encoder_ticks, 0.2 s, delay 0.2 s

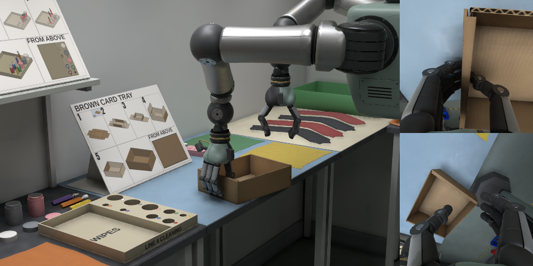R joints 110 29 -114 123 -69 7 -23, 422 -117 166, 0 -1 -100, -90 -43 0, 54, tips 0 -37 145, 23 35 146, 0 35 146, -23 36 146. L joints 93 16 -121 92 -61 1 -123, 515 98 25, 0 4 -100, -30 -95 -4, 3, tips 0 10 142, 23 -11 145, 0 -11 145, -23 -10 144. Torso joints 764. Base. Camera -358 1613 646, 51 -82 -25, -85 -52 -1
3299,2374,747,3451,1262,2123,1783,54,0,-37,145,23,35,146,0,35,146,-23,36,146,3104,2235,666,3089,1348,2061,654,3,0,10,142,23,-11,145,0,-11,145,-23,-10,144,764,0,0,2048

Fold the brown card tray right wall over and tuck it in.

3309,2420,753,3495,1249,2120,1943,60,0,-38,145,23,38,146,0,38,146,-23,38,146,3104,2234,666,3088,1348,2061,653,0,0,-11,131,23,6,137,0,5,137,-23,6,137,764,0,0,2048
